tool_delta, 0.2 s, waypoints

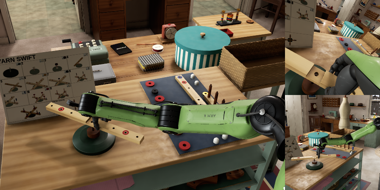R -165 837 911, -11 99 6, 45 0 89, 30, tips 15 25 124, 24 70 125, 6 70 125, -10 42 56. Base. Camera 947, 0 60 80, 100 -1 0

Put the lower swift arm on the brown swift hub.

R498499511500501500485t504535486i498481494m499481492r500499500 B500500500
